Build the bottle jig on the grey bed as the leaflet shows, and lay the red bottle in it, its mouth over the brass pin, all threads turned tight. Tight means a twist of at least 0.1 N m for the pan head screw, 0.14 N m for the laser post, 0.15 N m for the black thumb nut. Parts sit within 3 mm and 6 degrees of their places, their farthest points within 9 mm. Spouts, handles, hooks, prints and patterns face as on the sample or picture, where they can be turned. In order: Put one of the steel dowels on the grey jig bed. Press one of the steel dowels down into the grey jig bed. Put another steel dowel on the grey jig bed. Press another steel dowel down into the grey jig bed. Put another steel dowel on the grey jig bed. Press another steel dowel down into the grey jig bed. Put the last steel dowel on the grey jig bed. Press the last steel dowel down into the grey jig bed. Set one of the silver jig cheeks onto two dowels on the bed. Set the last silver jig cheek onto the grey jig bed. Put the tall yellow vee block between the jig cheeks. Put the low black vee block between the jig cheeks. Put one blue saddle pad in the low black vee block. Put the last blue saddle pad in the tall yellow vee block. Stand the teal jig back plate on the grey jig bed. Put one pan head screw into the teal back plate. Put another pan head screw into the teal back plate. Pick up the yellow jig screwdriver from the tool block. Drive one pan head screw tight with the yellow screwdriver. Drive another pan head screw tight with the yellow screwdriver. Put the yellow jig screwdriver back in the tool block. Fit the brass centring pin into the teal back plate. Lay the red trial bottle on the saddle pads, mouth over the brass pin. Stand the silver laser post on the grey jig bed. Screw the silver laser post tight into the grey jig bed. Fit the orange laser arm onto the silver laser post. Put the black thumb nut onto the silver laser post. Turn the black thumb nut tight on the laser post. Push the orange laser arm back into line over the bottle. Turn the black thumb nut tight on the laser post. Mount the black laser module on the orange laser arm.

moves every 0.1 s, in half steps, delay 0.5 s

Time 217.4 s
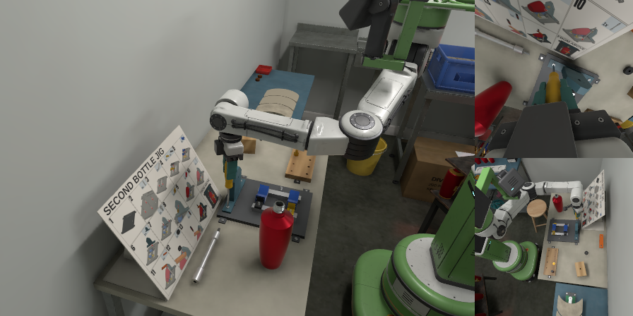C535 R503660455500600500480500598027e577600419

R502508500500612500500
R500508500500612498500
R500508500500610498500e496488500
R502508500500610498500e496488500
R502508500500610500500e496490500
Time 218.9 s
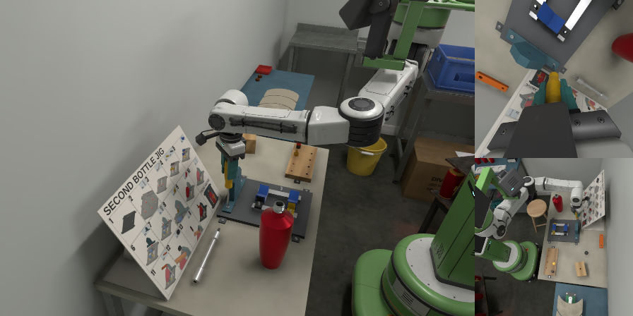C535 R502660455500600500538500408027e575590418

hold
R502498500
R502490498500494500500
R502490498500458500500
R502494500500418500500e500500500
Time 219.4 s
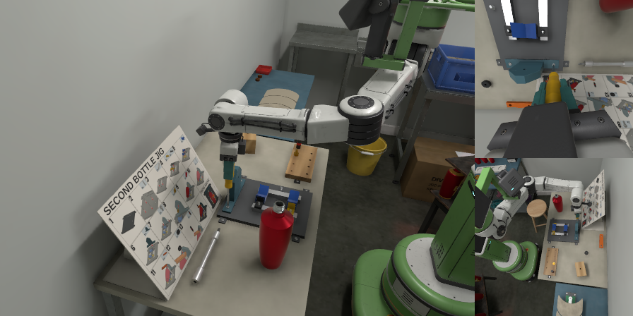C535 R502660455500600500490500400027e575589418

R500500500500396500500
R500498500500392500500
R500498500500392500500e502506500
R502498500500392500500
R502500500500392500500e502506500
R502500500500392500500
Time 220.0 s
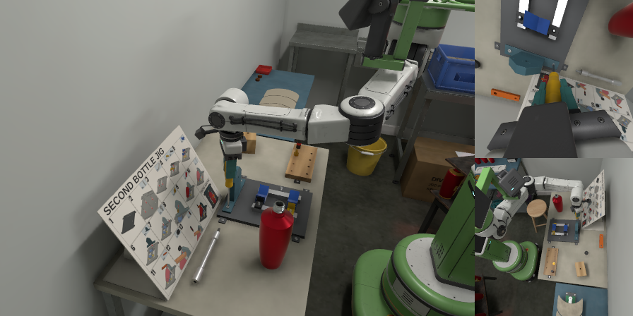C535 R502659455500600500529500404027e575589418

R500498500500392500500e502506500
R500498500500392500500
R500498500500392500500
R502500502500392500500e500510502
R502500502500392500500
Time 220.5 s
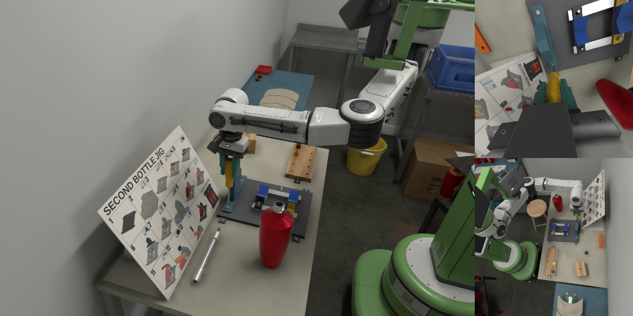C535 R503659455500600500596500471027e576591418

R500498502500392500500
R500500500500392500500e502510502
R500500500500392500500
R500500500500392500500
R500500502500392500500e502514502
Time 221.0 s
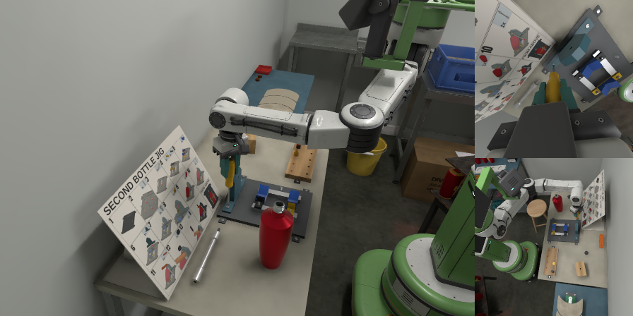C535 R503659455500600500577500564027e576594418

R500498502500394500500
R500498502500394500500
R500500500500392500500e502514504
R500500500500392500500
R500498500500392500500
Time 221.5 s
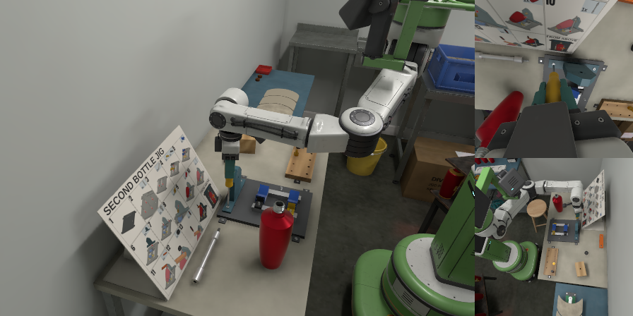C535 R503659455500600500490500599027e577597419

R500500500500398500500e502516504
R500508500500436502500
R500514500500482502500
R500510500500538500500
R500508500500584500500e498486496
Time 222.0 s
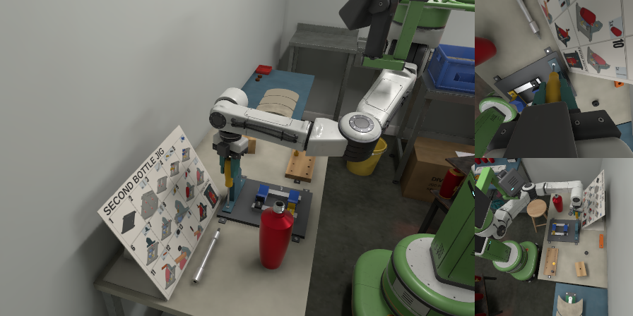C535 R503659455500600500412500547027e577601420

R502508500500606500500e498482494
R502508500498610500500e498484496
R502508500498610500500e496486498
R500508500500610500500e496486498
R502508500500610500500e496488498
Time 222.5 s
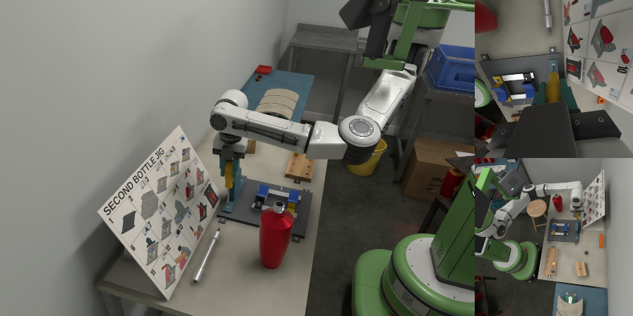C535 R502660455500600500405500530027e577604420

R502506500500610500500e498490498
R502508500500610500500
R502508500500610500500e498488498
R500508500500612500500e496484498
R500508502500612500500e494486500
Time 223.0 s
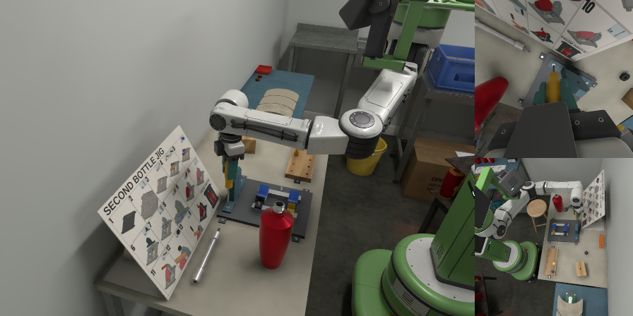C535 R502660455500600500471500596027e577599419

R500508502498610500500
R502508502498610500500
R502508500500610500500
R502508500500610498500e498494500
R500508500500612498500e496488500
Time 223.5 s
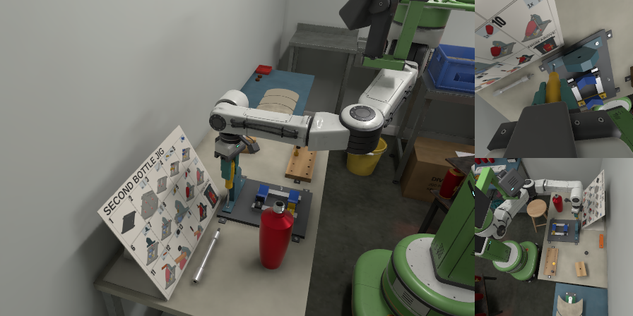C535 R502660455500600500564500577027e576595418

R500508500500612498500e496486500
R502508500500610500500
R502508500500610500500
R502508500500610498500
R502508500500610498500e496494502
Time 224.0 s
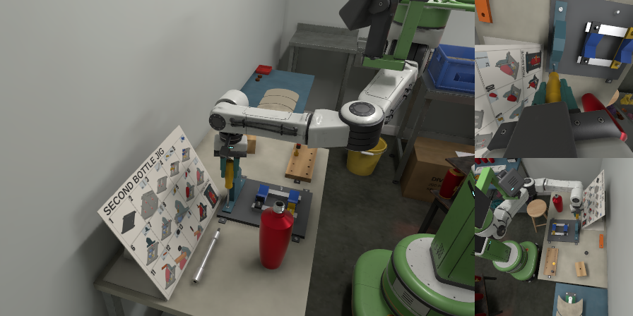C535 R502660455499600500600500490027e576593418

R502508502498610500500e494488502
R502506502498604500500e498492500
R502506500500568498500
R502506498500528498500
hold
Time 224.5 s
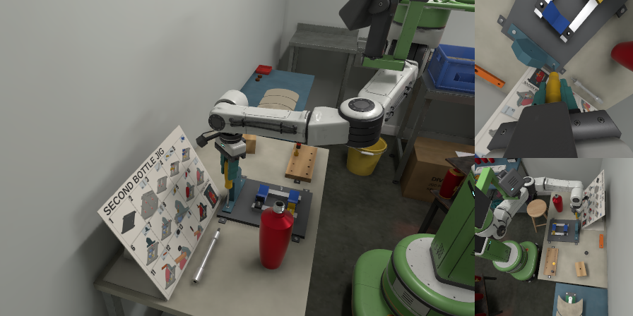C535 R502660455500600500547500412027e575590418

R502506500
hold
R502502500
R502494500
R502490500500478500500e502508500
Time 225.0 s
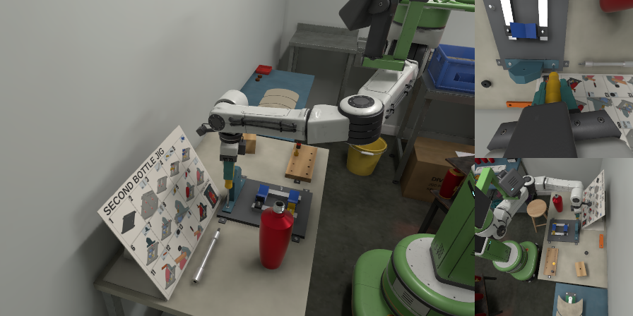C535 R502660455499600500490500400027e575589418

R502490500500436500500e506522500
R502496498500404500500
R500498498500394500500
R500498500500392500500
R502500502500392500500e500508502
R500500500500392500500
R500498500500392500500
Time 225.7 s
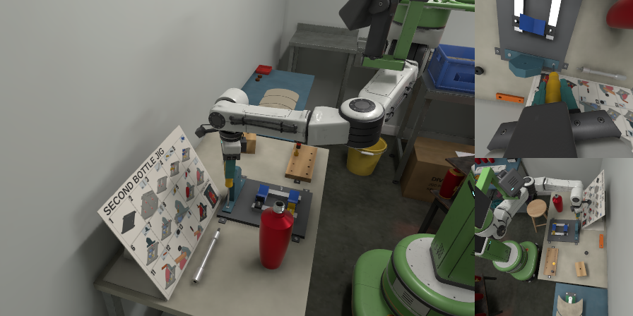C535 R502659455500600500520500402027e576590418

R502500500500392500500e502512502
R502500500500392500500
R500498500500392500500
R500500502500392500500e502512502
R500500502500392500500e500500500
